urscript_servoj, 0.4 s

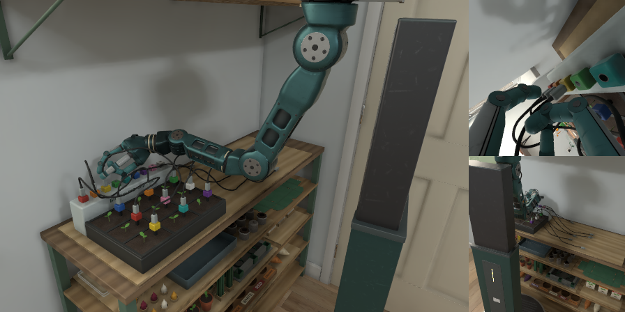R joints -1 17 82 63 -29 164, 637 168 1013, 44 74 -51, -86 19 -47, 23, tips 0 -18 152, -16 -9 113, -20 12 151. Torso joints 774. Base. Camera -101 779 1476, 41 -82 -41, -89 -46 3
servoj([-0.0236, 0.2905, 1.4314, 1.0979, -0.5030, 2.8689])
rq_move(216)
set_thumb([0.000, -0.018, 0.152])
set_index([-0.016, -0.009, 0.113])
set_middle([-0.020, 0.012, 0.151])
set_torso([0.774])
set_base([0.000, 0.000, 0.0000])

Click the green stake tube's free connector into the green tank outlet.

servoj([-0.0234, 0.2895, 1.4321, 1.0960, -0.5027, 2.8703])
rq_move(229)
set_thumb([0.000, -0.011, 0.148])
set_index([-0.011, -0.007, 0.129])
set_middle([-0.020, 0.012, 0.152])
